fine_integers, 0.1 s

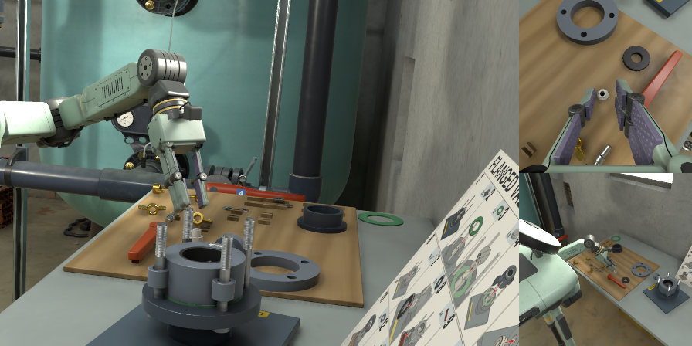R 615 69 82, 36 -43 -83, -78 -63 -2, 28. Base. Camera 836 -1078 376, -9 97 -20, 99 11 8
61460,6892,8227,25198,-12115,7849,2805,0,0,0

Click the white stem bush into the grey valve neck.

61309,8022,7027,25132,-11722,7949,2806,2,-1,1
